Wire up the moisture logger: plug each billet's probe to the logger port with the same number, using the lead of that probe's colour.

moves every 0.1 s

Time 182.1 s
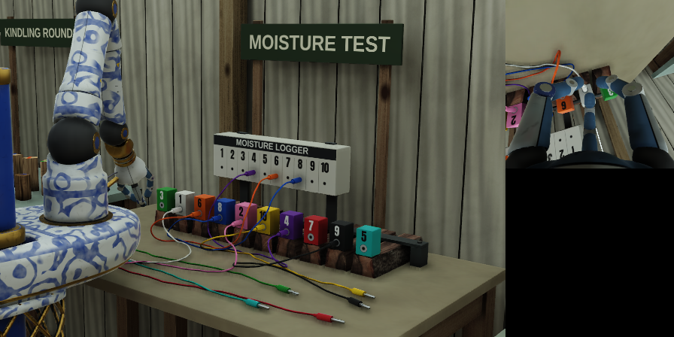C511 R424619761518582554472452583023t500481646i517510647m483510646e410492697

R472502509490484498500
R472503511490484498500
R472503511490484498500
R472503511491484498500
R472503511491484498500
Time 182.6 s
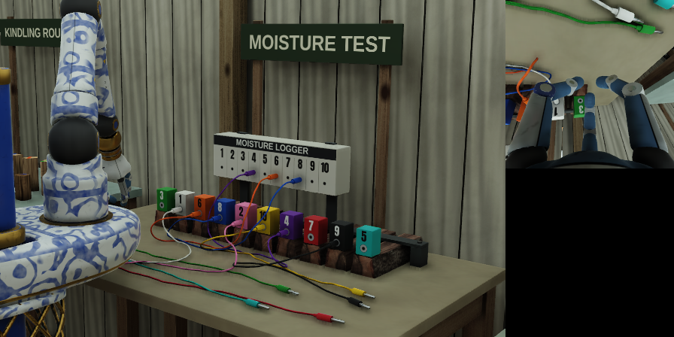C511 R409621766507590542446468578023t500481646i517510647m483510646e400493700

R472504511490484498500
R472505512490484498500
R472506512490484498500
R472506512491484498500
R472506512491484498500
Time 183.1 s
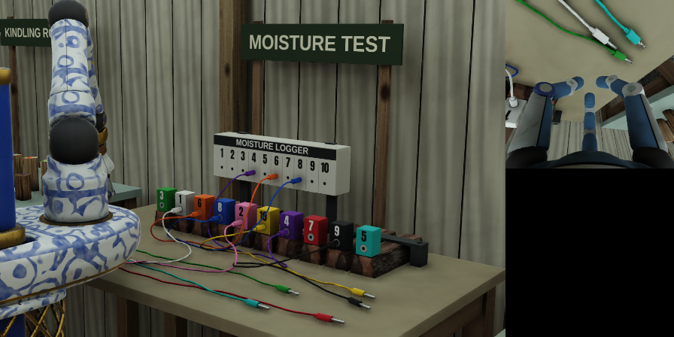C511 R394624772501596526424483563023t500481646i517510647m483510646e392499706

R472507513490484498500
R473508513490484498500
R473509513491485498500
R473510512491485498500
R474511511491485498500e487524518
